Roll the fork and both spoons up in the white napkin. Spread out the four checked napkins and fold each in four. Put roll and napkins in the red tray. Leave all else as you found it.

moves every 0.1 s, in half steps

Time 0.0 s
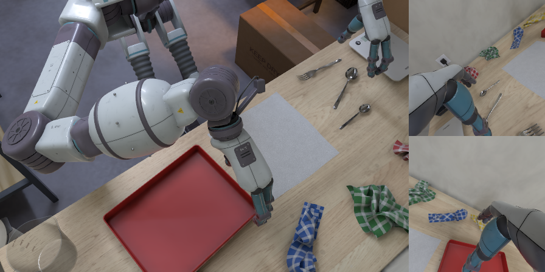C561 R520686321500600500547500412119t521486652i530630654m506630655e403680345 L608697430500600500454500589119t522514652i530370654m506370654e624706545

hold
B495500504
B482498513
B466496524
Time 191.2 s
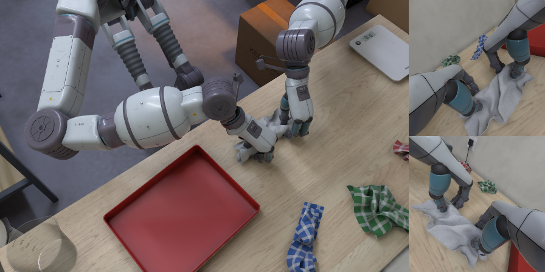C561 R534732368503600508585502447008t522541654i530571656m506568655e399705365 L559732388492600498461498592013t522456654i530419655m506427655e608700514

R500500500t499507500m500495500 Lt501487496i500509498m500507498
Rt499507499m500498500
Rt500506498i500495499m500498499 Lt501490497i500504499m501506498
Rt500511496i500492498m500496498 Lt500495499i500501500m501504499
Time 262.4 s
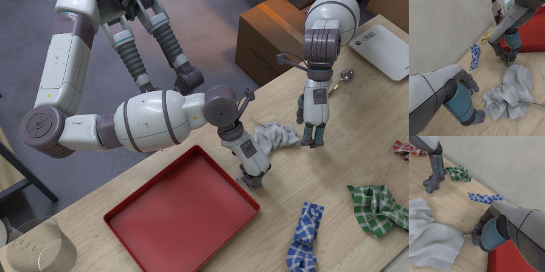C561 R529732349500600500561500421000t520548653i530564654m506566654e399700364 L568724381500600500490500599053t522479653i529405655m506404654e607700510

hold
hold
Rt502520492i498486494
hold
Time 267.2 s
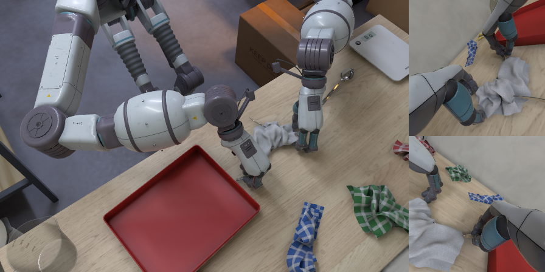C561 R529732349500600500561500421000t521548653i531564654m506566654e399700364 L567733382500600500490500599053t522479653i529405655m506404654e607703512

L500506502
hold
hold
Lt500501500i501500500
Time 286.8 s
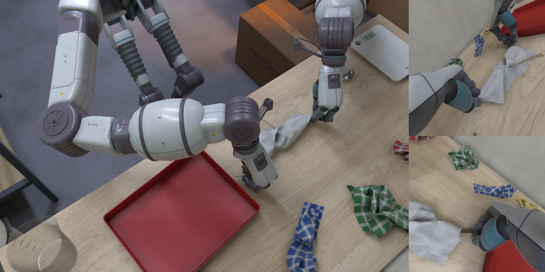C561 R528731349481595524559531425000t521549652i530565655m505563654e411696363 L582729397500600500490500599000t522446652i531432656m507446651e611701531

hold
hold
hold
hold
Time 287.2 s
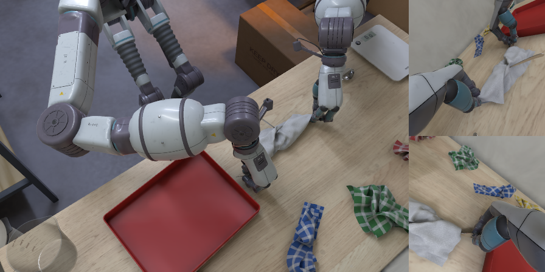C561 R528731349481595524559531425000t521549652i530565655m505563654e411696363 L582729397500600500490500599000t522446652i531432656m507446651e611701531

hold
hold
hold
hold
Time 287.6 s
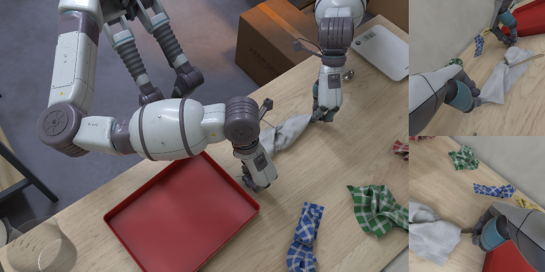C561 R528731349481595524559531425000t521549652i530565655m505563654e411696363 L582729397500600500490500599000t522446652i531432656m507446651e611701531

hold
hold
hold
hold
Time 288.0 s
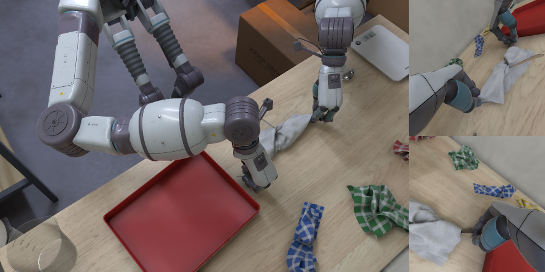C561 R528731349481595524559531425000t521549652i530565655m505563654e411696363 L582729397500600500490500599000t522446652i531432656m507446651e611701531

hold
hold
hold
Rt508529487i499473486m501494497
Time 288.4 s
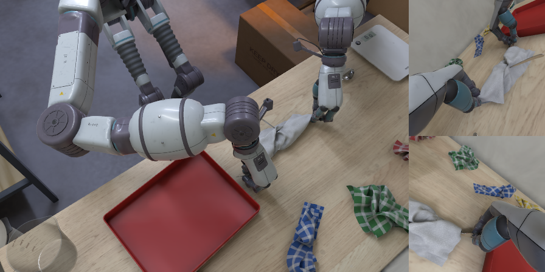C561 R528731349481595524559531425000t521549652i530565655m505563654e411696363 L582729397500600500490500599000t522446652i531432656m507446651e611701531

hold
hold
hold
hold
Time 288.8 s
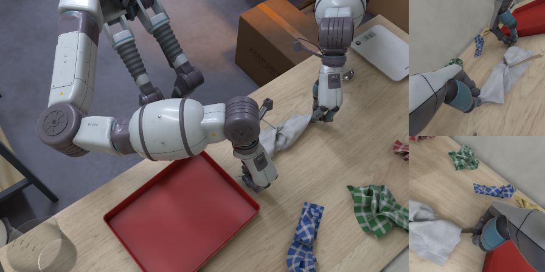C561 R528731349481595524559531425000t521549652i529565655m506563654e411696363 L582729397500600500490500599000t522446652i531432656m507446651e611701531

hold
hold
hold
hold
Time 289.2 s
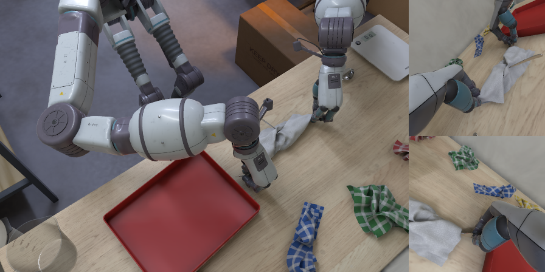C561 R528731349481595524559531425000t521549652i529565655m506563654e411696363 L582729397500600500490500599000t522446652i531432656m507446651e611701531

hold
hold
hold
hold
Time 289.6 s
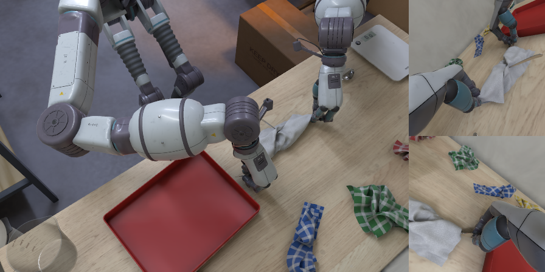C561 R528731349481595524559531425000t521549652i529565655m506563654e411696363 L582729397500600500490500599000t522446652i531432656m507446651e611701531

hold
Rm500495498
hold
hold
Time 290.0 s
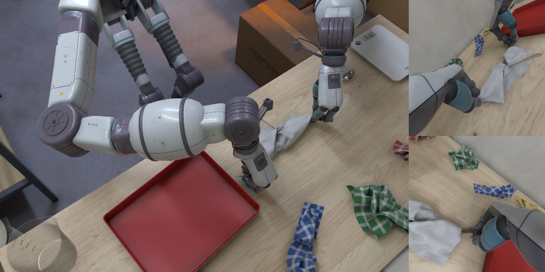C561 R528731349481595524559531425000t521549652i529566655m506563654e411696363 L582729397500600500490500599000t522446652i531432656m507446651e611701531

L502500502
L504500502
L506500505
L506498505
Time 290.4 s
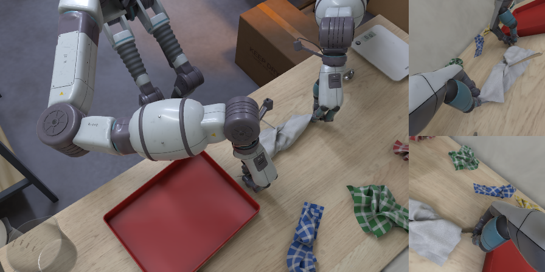C561 R528731349481595524558531425000t521549652i529566655m505563654e411696363 L583729398500600500490500599000t522446652i531432656m507446651e611701531

L508498505
L509500507
L511500509
L511500509
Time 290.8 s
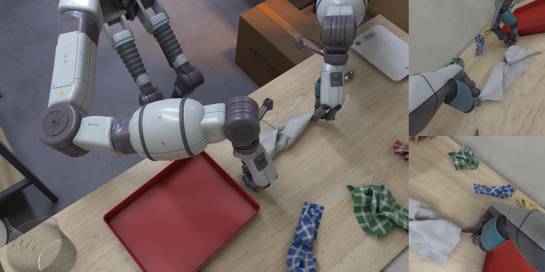C561 R529731349481595524559531425000t521549652i529566655m505563654e411696363 L584729399500600500490500599000t522446652i531432656m507446651e612700533

L513500507
L513500507
L513500509
L513500509
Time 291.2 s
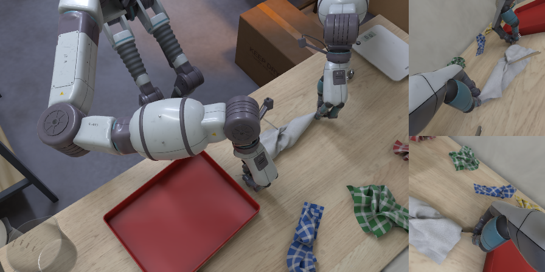C561 R529731349481595524559531425000t521548652i529566655m506563654e411696363 L586728400500600500490500599000t522446652i532432657m507446651e612700535

L513502509
L513500509
L511500509
L511498507
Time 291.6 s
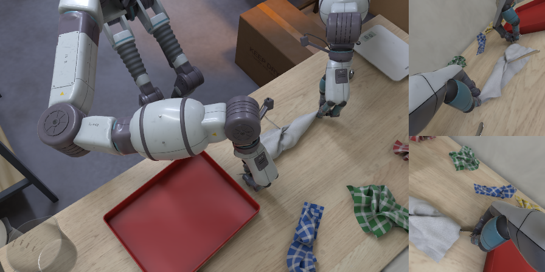C561 R529731349481595524559531425000t527549652i529566655m506560653e411696363 L588728402500600500490500599000t522446652i532432656m507446651e612700536

Rt500529488m501500500 L509498507
R498500498 L508500505
Rt496527488i500471485
Rt496526488i500473486m500495496 L504500502
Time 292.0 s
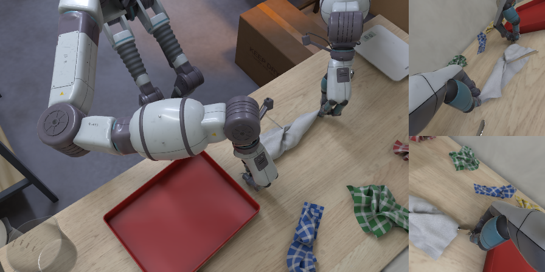C561 R529731349481595524559531425000t529550652i529566655m507560653e411696363 L589728402500600500490500599000t522446652i532432657m507446651e612700537

hold
Rt495526489i499472486m500496498
hold
Rt494526488m500498499
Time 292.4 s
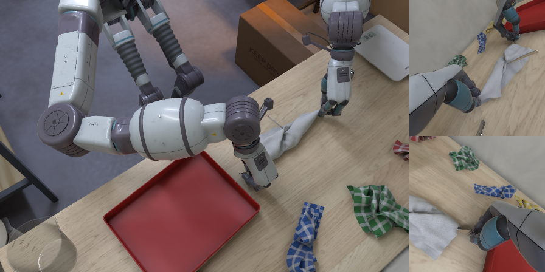C561 R529731349481595524559531425000t529550652i529566655m506558651e411696363 L589728402500600500490500599000t522446652i532432657m507446651e612700537

hold
Rt493527488
Rt492526488
hold
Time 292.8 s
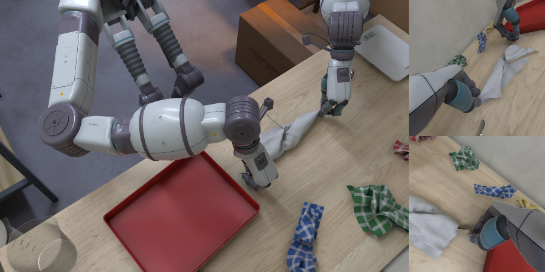C561 R529731349481595524559531425000t529550652i529566655m506558651e411696363 L589728402500600500490500599000t522446652i532432657m507446651e612700537

Rt491526488i499471485
hold
Rt490526488
hold
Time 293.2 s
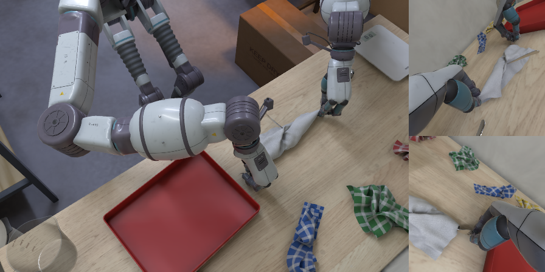C561 R529731349481595524559531425000t529550652i530566655m506558651e411696363 L589728402500600500490500599000t522446652i532432656m507446651e612700537

Rt489526488
hold
Rt487526488
hold
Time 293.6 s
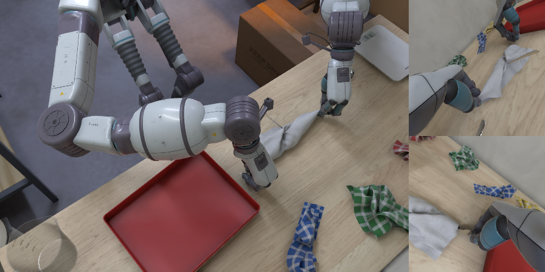C561 R529731349481595524559531425000t529550652i530566655m506559651e411696363 L589728402500600500490500599000t522446652i532432656m507446651e612700537

hold
Rt486526487
hold
hold
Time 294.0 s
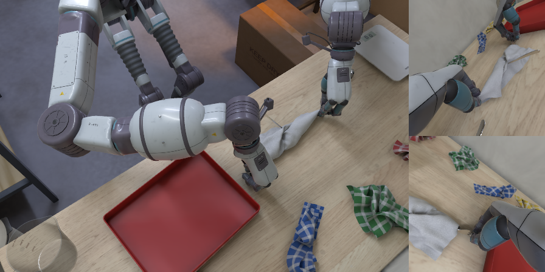C561 R529731349481595524558531425000t528550652i530566655m506559651e411696363 L589728402500600500490500599000t522446652i532432656m507446651e612700537

Rt485526487
hold
hold
hold
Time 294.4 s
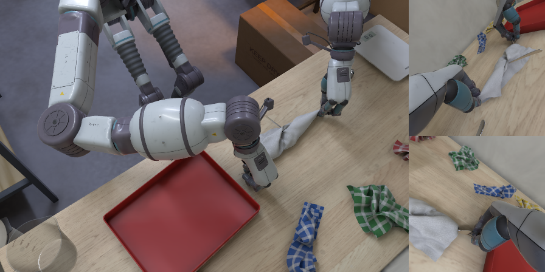C561 R529731349481595524558531425000t524548652i530566655m506559651e411696363 L589728402500600500490500599000t522446652i532432657m507446651e612700537

hold
hold
hold
hold
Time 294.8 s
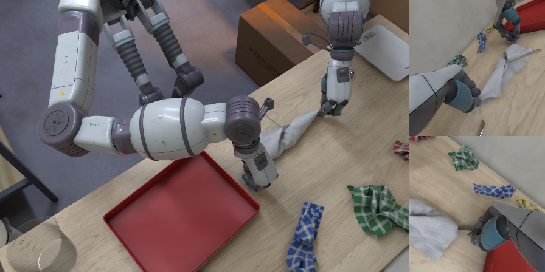C561 R529731349481595524558531425000t524548652i530566655m506559651e411696363 L589728402500600500490500599000t522446652i532432656m507446651e612700537

hold
hold
hold
hold
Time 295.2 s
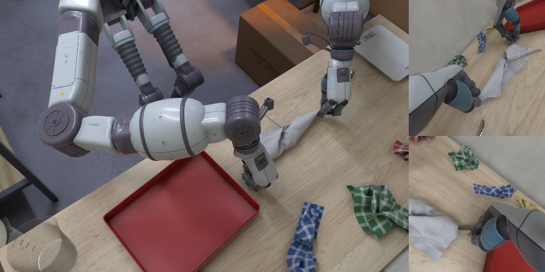C561 R529731349481595524558531425000t524548652i530566655m506559651e411696363 L589728402500600500490500599000t522446652i532432656m507446651e612700537

hold
hold
hold
hold
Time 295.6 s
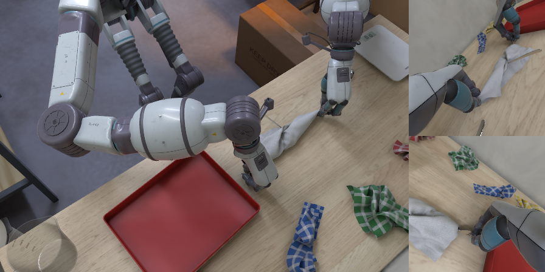C561 R529731349481595524558531425000t524548652i530566655m506559651e411696363 L589728402500600500490500599000t522446652i532432656m507446651e612700537

hold
hold
hold
hold
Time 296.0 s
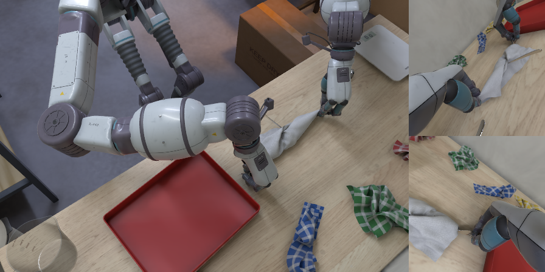C561 R529731349481595524558531425000t524548652i530566655m506559651e411696363 L589728402500600500490500599000t522446652i532432656m507446651e612700537

hold
hold
hold
hold
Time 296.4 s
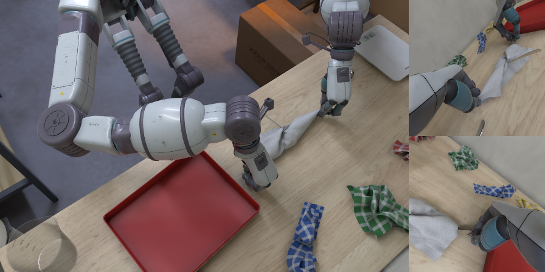C561 R529731349481595524558531425000t524548652i530566655m506559651e411696363 L589728402500600500490500599000t522446652i531432656m507446651e612700537

hold
hold
hold
hold
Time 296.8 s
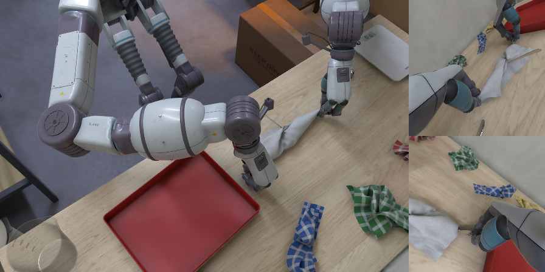C561 R529731349481595524558531425000t524548652i530566655m506559651e411696363 L589728402500600500490500599000t522446652i531432656m507446651e612700537

R496500498498498498500 L504500502
R496500498496498498500
L504498502
R496500498496498498500 L504498504
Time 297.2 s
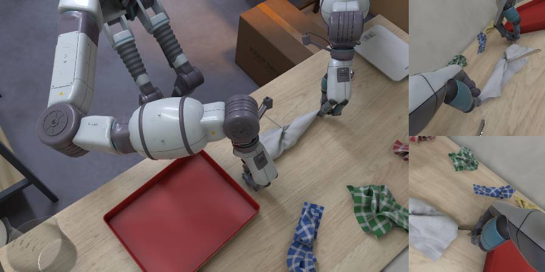C561 R529731349482596523558529424000t524548652i530566655m506559651e411696363 L589728403500600500490500599000t522446652i532432656m507446651e612700538

L506500505
R494500497496500496500
R494500497496500496500 L506500505
R494500497496498496500 L506500505
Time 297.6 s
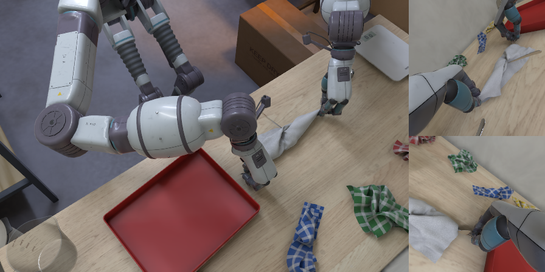C561 R529731349485597520559525423000t524548652i530566655m506559651e409697363 L589728403500600500490500599000t522446652i532432657m507446651e612700538

R494500497496498498500m501498499 L506500505
R494502495494498497500 L508500505
R494502495494498495500 L508500505
R494500497494498495500m500499500 L507500507
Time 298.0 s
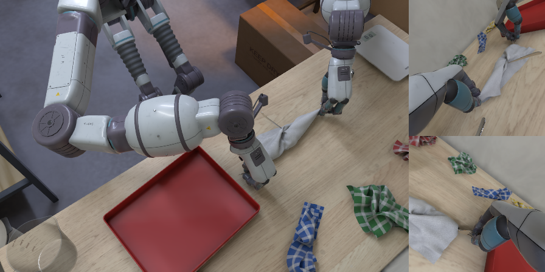C561 R529731349487598517560521423000t524548652i530566655m507560652e407698363 L589728403500600500490500599000t522446652i532432657m507446651e612700539

hold
R494500495496498498500 L507500507
R494502495494498495500 L509500507
R492502495494500495500 L509500507
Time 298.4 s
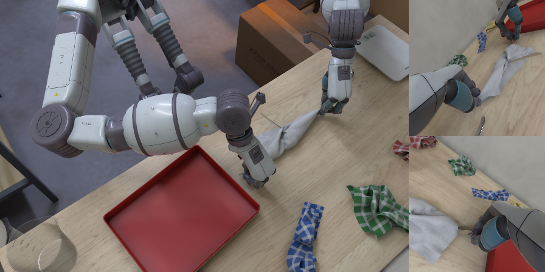C561 R529732350489599513560517422000t524548652i530567655m507560652e406698363 L590728404500600500490500599000t522446652i532432657m507446651e612700539

R492500495494500495500 L509500507
R493500493494498495500e484494498 L509500507
R493500493494498497500 L509500507e501494506
R491500493494498497500 L509500507e501490506
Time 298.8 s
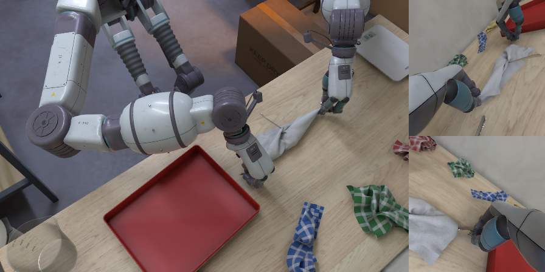C561 R529732350492599510561512421000t524548652i530566655m507560652e404698363 L590728405500600500490500599000t522446652i532432657m507446651e612700540

R493500493496498496500 L511498507
R490502495496498496500
R491500493494500497500 L509500507
L509500509
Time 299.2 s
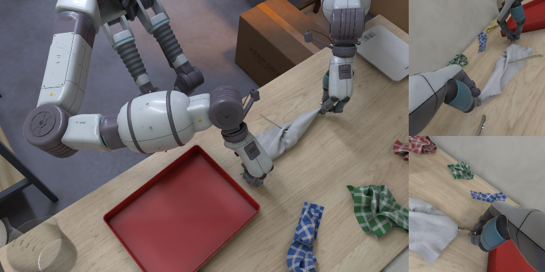C561 R529732350495600506561508421000t524548652i530566655m507560652e402698363 L590728405500600500490500599000t522446652i532432657m507446651e612699541

R493500491496498498500
R491502493496498498500 L511500507
hold
R491500491496500500500 L509500507
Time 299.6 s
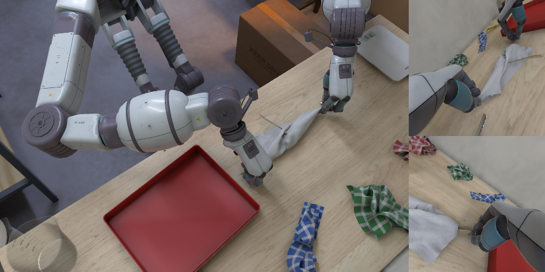C561 R529732350497600505561506421000t524548652i530566655m507560652e401699363 L591728405500600500490500599000t522446652i532432657m507446651e612699541

hold
R493500491498498500500 L509500507
R491502491m500497499
hold
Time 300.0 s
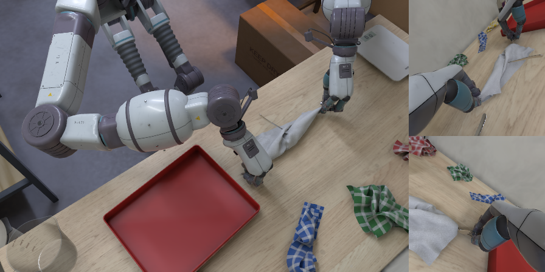C561 R529732350498600503561504421000t524548653i530566655m507560652e401699363 L591728406500600500490500599000t522446652i532431657m507446651e612699541

hold
hold
hold
hold
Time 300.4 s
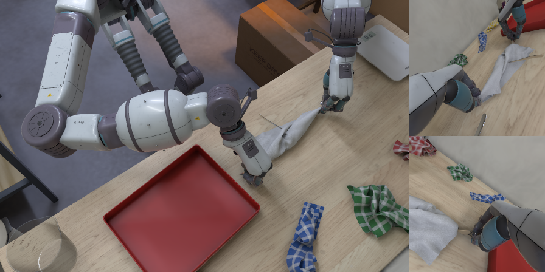C561 R529732350498600503561504421000t524548653i530566655m507560653e400699363 L591728406500600500490500599000t522446652i532431657m507446651e612699541

hold
hold
hold
hold
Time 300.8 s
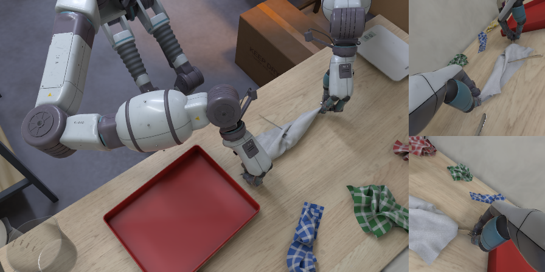C561 R529732350498600503561504421000t524548653i530566655m507560653e400699363 L591728406500600500490500599000t522446652i532431657m507446651e612699541

hold
hold
hold
hold
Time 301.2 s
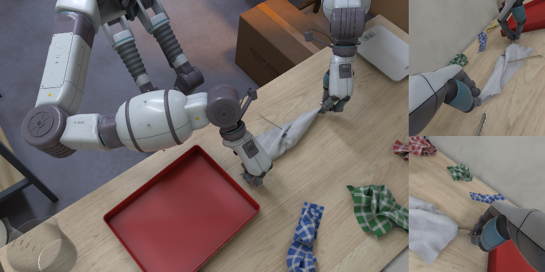C561 R529732350498600503561504421000t524548653i530566655m507560653e400699363 L591728406500600500490500599000t522446652i532431657m507446651e612699541

hold
hold
hold
hold
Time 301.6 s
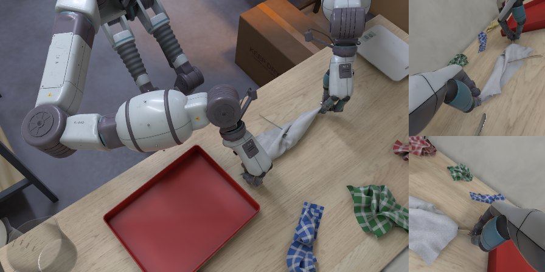C561 R529732350498600503561504421000t524548653i530566655m507560653e400699363 L591728406500600500490500599000t522446652i532431657m507446651e612699541

hold
hold
hold
hold
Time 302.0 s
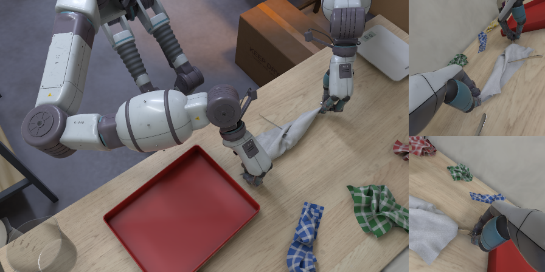C561 R529732350498600503561504421000t524548653i530566655m507560653e400699363 L591728406500600500490500599000t522446652i532431657m507446651e612699541

hold
hold
Ri498472486m500497498
hold
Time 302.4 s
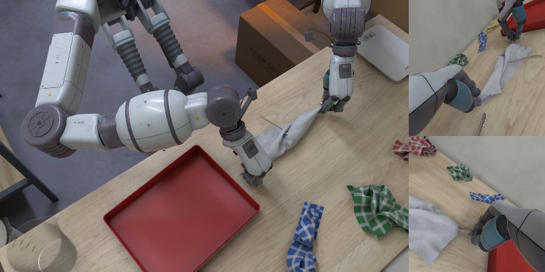C561 R529732350498600503561504421000t524548653i530566655m507560653e400699363 L591728406500600500490500599000t522446652i532431657m507446651e612699541

hold
hold
hold
hold
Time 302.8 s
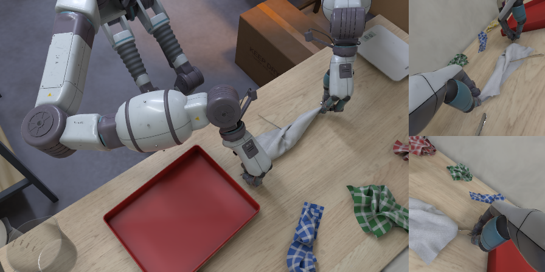C561 R529732350497600503561504421000t524548652i530566655m506560652e400699363 L591728406500600500490500599000t522446652i532431657m507446651e612699542

hold
hold
hold
hold
